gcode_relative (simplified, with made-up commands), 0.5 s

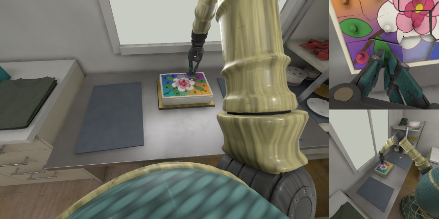R 689 -611 890, 0 0 -100, 79 62 -1, 11. Base. Head -32 50. Camera 116 -41 1429, 55 -34 -77, -52 -85 0

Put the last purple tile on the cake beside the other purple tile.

G91 G1 X0.1 Y-2.1 Z-8.8 A0.0 B0.0 C0.0 S8.8
